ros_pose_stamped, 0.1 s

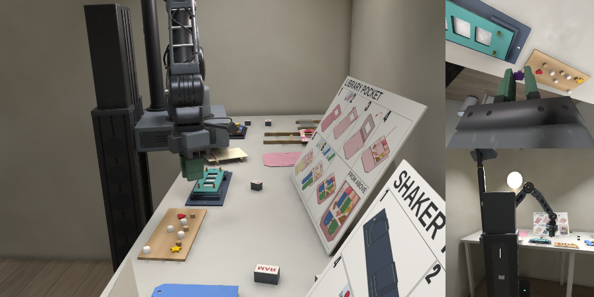R 76 -432 84, 0 -2 -100, 42 -91 1, 19. Base. Camera 120 -1320 401, 3 96 -28, 100 -5 -5
pose: {position: {x: 0.0763, y: -0.4322, z: 0.0840}, orientation: {x: 0.977, y: 0.215, z: -0.001, w: 0.008}}
gripper: {position: 0.0190}
base: {forward: 0.0000, left: 0.0000, turn_left: 0.000}

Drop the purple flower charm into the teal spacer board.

pose: {position: {x: 0.0953, y: -0.3885, z: 0.0730}, orientation: {x: 0.991, y: 0.133, z: 0.001, w: 0.002}}
gripper: {position: 0.0171}
base: {forward: 0.0002, left: 0.0000, turn_left: 0.000}
